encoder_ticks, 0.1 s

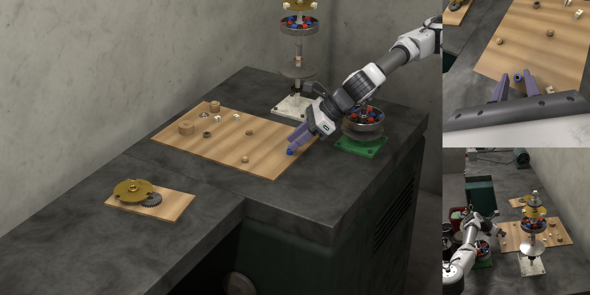R joints 70 88 -96 134 -134 61 61, 735 22 904, 69 17 -71, 25 -97 1, 31. Torso joints 618. Base. Camera 464 1569 1856, 25 -82 -52, -96 -27 -3
2843,3054,955,3576,519,2740,2745,31,618,0,0,2048

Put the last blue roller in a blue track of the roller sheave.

2843,3047,946,3577,507,2739,2747,31,618,0,0,2048
